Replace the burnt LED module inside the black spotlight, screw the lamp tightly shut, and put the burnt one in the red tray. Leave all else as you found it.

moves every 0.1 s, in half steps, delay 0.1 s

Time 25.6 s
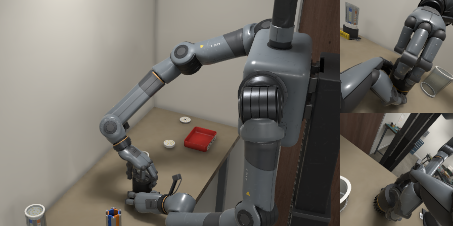C530 R483778615500600500584500446072t517502624i528591625m506591625r487540565e520683663 L485794614484550585598500518060t517493624i527416624m506416624r486457556e564730517

R499498498500610500500
R502498499500610500500
R502498499500610500500
R500498497500610500500
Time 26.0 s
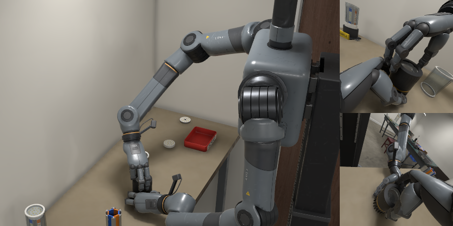C530 R483778615500600501518501402072t517502624i528591625m506591625r487540566e530681684 L485794614484550585598500518060t517493624i527416624m506416624r486457556e563730517

R503500493500608500500
R504500488499608498500
R502500489499610498500e428398433
R499498496500610500500t500502500e441434427
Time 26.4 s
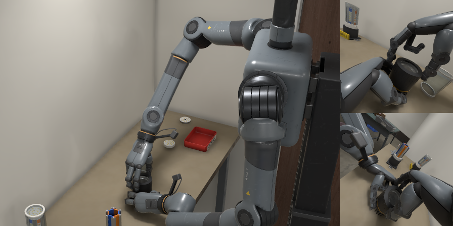C530 R483778614501600500441500419073t516501624i528591625m506591625r487540566e529668688 L485794614484551585598500518060t517493624i527416624m506416624r486457556e563730517

R502502506504612499500t501504501e476498463
R503502508504610499500t501505501e508558501
R507504507506608498500t501505500e514582500 L501500502500500500500
R505504504506610498500t501504500e503578473
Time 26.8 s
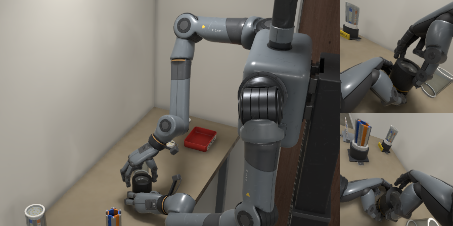C530 R482777614500600498401500489073t516501624i528591625m506591625r487540566e523666680 L485794614484550585598500518060t517493624i527416624m506416625r486457556e564730517

R503502498503610498500t501501500
R504502495503610498500e498568448
R505502497503606498500t500499500
R505500497503586498500
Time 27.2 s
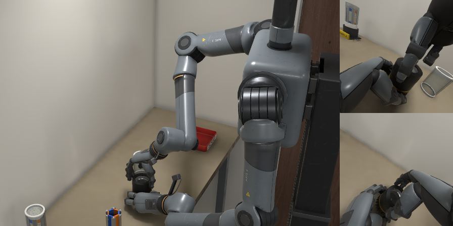C530 R483778615500600499424501565070t517504624i528591625m506591625r487540566e523682673 L485794614485550585598499518060t516493624i527416624m506416625r486457556e564730517

R503500498503560498500e504534463
R502500499502532499500
hold
hold
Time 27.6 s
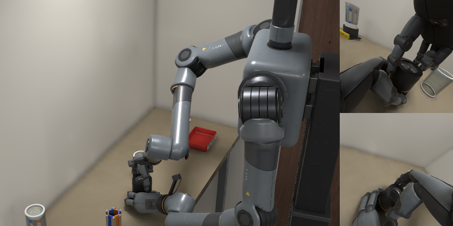C530 R484778615500600500462500593071t517503624i528591625m506591625r487540566e524690666 L485794614485550585598499518060t516493624i527416624m506416625r486457556e563730517

R499498498500500500500
hold
R500500500t500502500i500499500m500498500
R500500503500498500500t500504500i499494500m500495500
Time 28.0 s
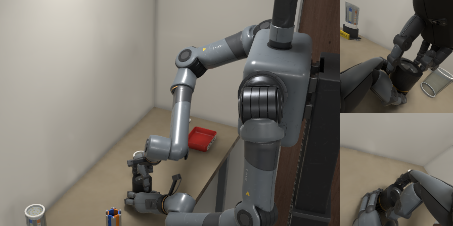C530 R483778614500600500463500593071t517503624i528591625m506591625r487540566e524690666 L485794614485550585598499518060t516493624i527416624m506416625r486457556e563730517

R497498507500496500500i499491500
R499498506500492500500t500504500i500497500m500495500
R500498503500486500500t500499500i500503500m500495500 Lt505460492
R500498500500468500500t500506500i500498500m500497499
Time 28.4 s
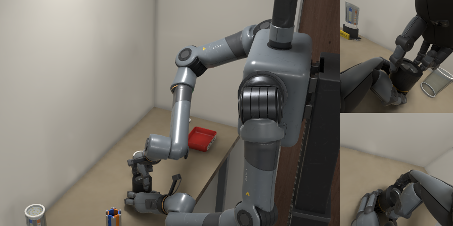C530 R483778615500600500460500592064t517506624i527586625m506587625r487540566e524689667 L485794614485550585598499518060t516493624i527416624m506416625r486457556e563730517

R500500500500448503500t500522498i499490499m500491498r500501498e494468526
R500500500500422503500t501536494i499482498m500485496r500500497
R498498501498402501500t502539492i499482498m500482496e497438548
R498496501498392501500t503540492i498480498m500480496r500500497
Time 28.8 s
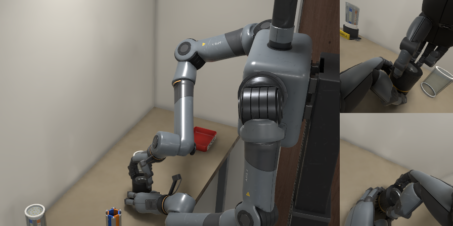C530 R483778615500600500429499570060t516508624i527585625m506585624r487541565e524683672 L485794614484550585598500518060t517493624i527416624m506416625r486457556e564730517

R497496500498390501500t504539492r500500497e507436549
R497496500497390502500t504536493i499482498m500481496e510442542
R496496498497388502500t504532494i499485498m500484497r500500497
R496494498498388504500t504528496i499487499m500487498e518466536
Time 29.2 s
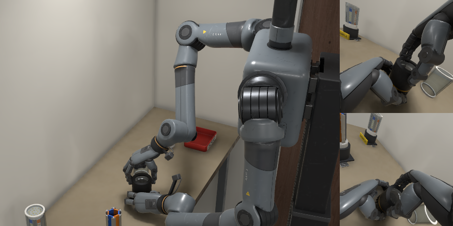C530 R483778615500600500400500498059t516508624i527584625m506584624r487540561e525670682 L485794614484550585598500518060t517493624i527416624m506416625r486457556e564730517

R494494499498390504500t503525497i499489499m500488498r500501497
R496494501497390502500t503523498i499491500m500490499
R496494501497388502500t502521498i499492499m500491498r500501498
R495494503497388502500t501519499m500492499
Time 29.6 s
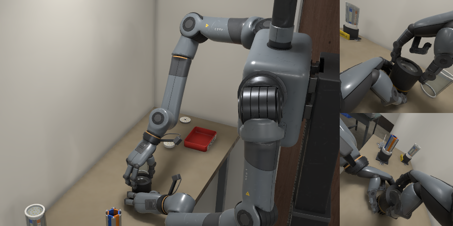C530 R483778615501600501433501425060t517507624i527584625m506584625r487541558e529667688 L484794614484550585598500518060t517493624i527416624m506416625r486457556e563730517

R494494502497390502500t501523498i499490499m500490498r500501499
R494494499497390502500t500526497i499488499m500489498r500501499
R495494496496392501500t501528496i499487499m500487497r500501499
R497496495496392501500t501529496i499486499
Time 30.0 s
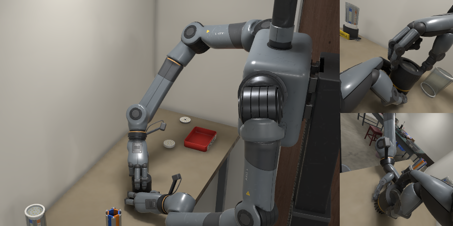C530 R483778616500600501510501401060t518508624i527585625m506584625r487542557e528676685 L485794614484550585598500518060t518493624i527416624m506416625r486457556e564730517

R497496495496390501500
R498496497498390501500t501528496 Lt502460492
R497496495498390501500
R499498496498390501500
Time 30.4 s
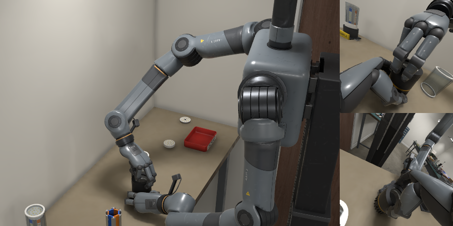C530 R483778616500600500579500439060t518508624i527585625m506584625r486543556e520680666 L485794614484550585598499518060t518493624i527416624m506416625r486457556e564730517

R499498496498390501500t501527496i499487499
R499498496500390500500
R499498496500394500500t501526496
R500498497500414500500t501525497
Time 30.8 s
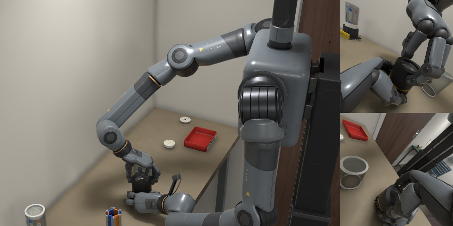C530 R483778616500600500599500516060t517509624i527585625m506585625r486543556e516680647 L485794614484550585598499518060t517493624i527416624m506416625r486457556e564730517

R499498498500438500500e496488481
R499498498500466500500t501523497i499488499m500488497
Rm500488498
Rt501522498
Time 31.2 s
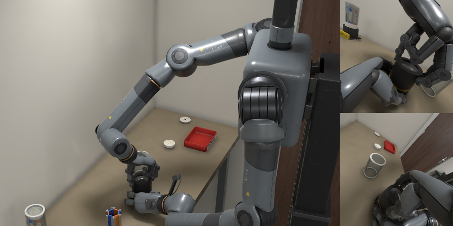C530 R482777616500600500580500560060t517508624i527585625m506585625r486543556e515677642 L485794614484550585598499518060t517493624i527416624m506416625r486457556e564730517

Ri499489500
Rt501517499i499491500m500491499
Rt500506500i500497500m500497500
R500498500500502500500t500499500i500501500m500501500
R500498500500508500500t500499500i500501500
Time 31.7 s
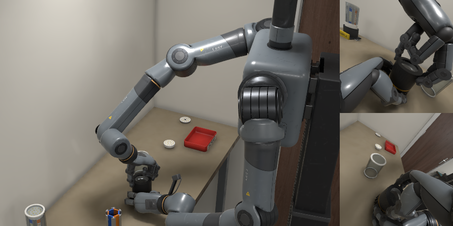C530 R482777615500600500580500560061t517508624i527586625m506586625r486543556e515677642 L485794614484550585598499518060t517493624i527416624m506416625r486457556e564730517

R500500500499514498500t500498500i500502500m500501500
R500498500499532498500t500498500i500502500m500502500
R500498500500552500500t500494500i500504500m500504500r500499502
R501500502502578499500t500496500i500504500m500504499r500499505
